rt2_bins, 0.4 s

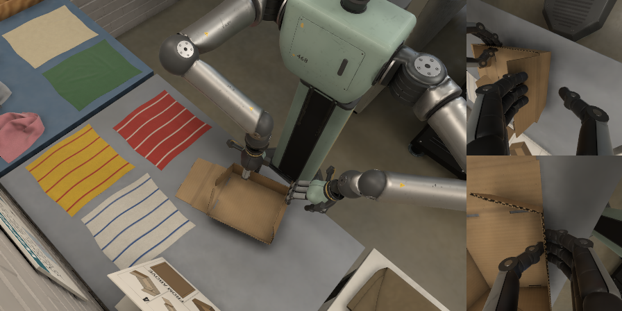R 345 -35 47, 2 0 -100, -98 -22 -2, 0, tips 0 -6 144, 23 9 145, 0 9 145, -23 9 145. L 351 169 110, 10 -39 -92, -20 89 -40, 51, tips 0 34 145, 23 -35 147, 0 -35 147, -23 -34 147. Base. Camera 917 223 1202, -44 -25 -86, -61 78 8

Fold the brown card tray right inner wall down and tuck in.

0 128 128 128 128 128 128 255 128 128 128 128 128 128 128 128 128 128 128 128 129 125 130 128 128 128 147 128 128 128 128 129 128 128 129 127 128 128 128 128 128 128
